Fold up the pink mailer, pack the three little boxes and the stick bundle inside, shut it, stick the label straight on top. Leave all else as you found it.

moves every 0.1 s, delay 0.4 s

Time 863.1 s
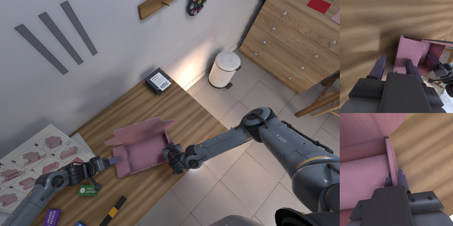C568 R496727291482583553595500532013e574627289 L429717268549581532577443527058e383616187

L513494504502498505487
L508499503501497511500
L503504501500497517500e504505506
L501507500500497520500e506507509
L500509500500498521495
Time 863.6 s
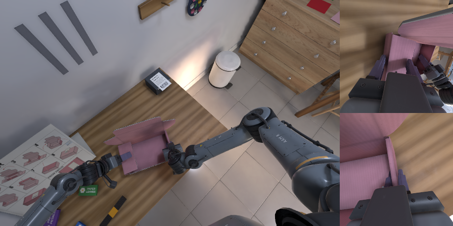C568 R496727291482583553595500532013e574627289 L442712273544581540578444527053e384618185

L500512499501498520500
L501514499502498517500
L500515498504498513500
L498515498506499510497
L498515498506499509496
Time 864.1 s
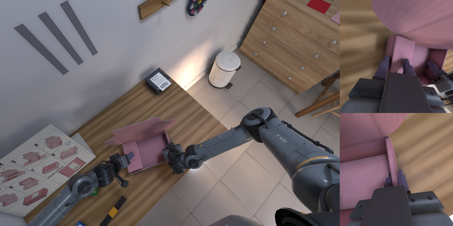C568 R496727291482583553595500532013e574628289 L444714274512590543591473531041e389623189

L497515498505499509500
L497513498505500509500
L495511498504500509463
L493507501502500507500
R500502502 L491505503500500504500
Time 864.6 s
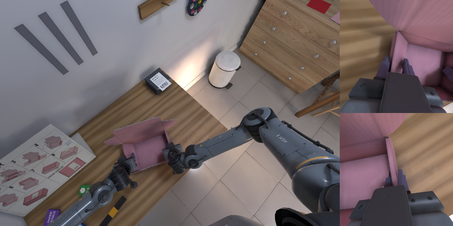C568 R496727291482583553595500532013e574628289 L444720273493586550594489532037e393627190

L495504504
hold
L496508502
L496511502500499501496
L497512502
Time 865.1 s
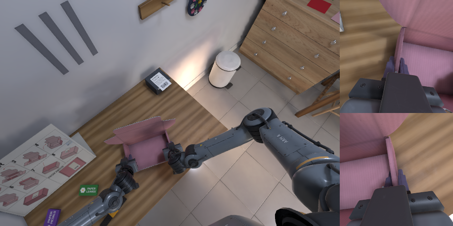C568 R497727291483583552595500531013e574628289 L441724273483582554595499532015e396629193

L497513502
L497516502
L497519502e507506507
L498517501
L498517501
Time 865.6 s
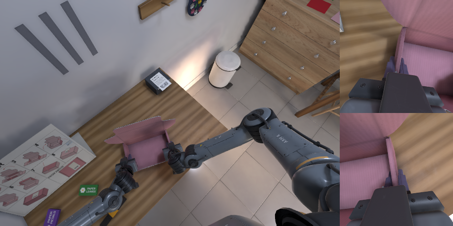C568 R497727291483583553595500531013e574628289 L441724273483582554595499532013e396630192

L498511501
L498504501
L497502501
hold
hold
